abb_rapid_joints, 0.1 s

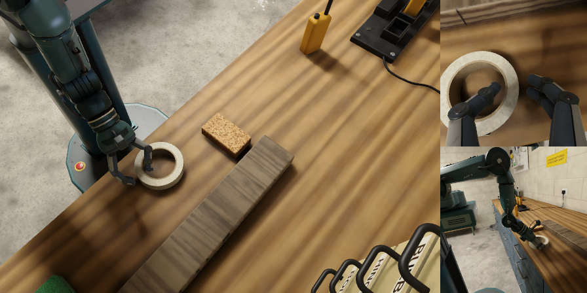R joints 93 -96 68 116 12 -47 92, 452 -153 913, 67 -11 -73, -17 -99 0, 33, tips 0 -24 122, 10 24 123, -10 23 123. Torso joints 833. Camera 771 -270 1595, -29 37 -88, 76 65 2
MoveAbsJ [93.5,-96.5,68.0,116.2,11.5,-47.1,91.6], vmax, fine, tool0;
g_MoveTo 32.9;
Set_thumb [0.0,-24.0,121.8];
Set_index [9.7,23.7,122.9];
Set_middle [-9.7,23.0,122.8];
Set_torso [832.6];

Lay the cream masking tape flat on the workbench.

MoveAbsJ [92.6,-95.3,70.8,113.7,11.2,-47.4,91.6], vmax, fine, tool0;
g_MoveTo 12.4;
Set_thumb [0.0,-13.0,121.8];
Set_index [9.7,12.7,122.9];
Set_middle [-9.7,12.0,122.8];
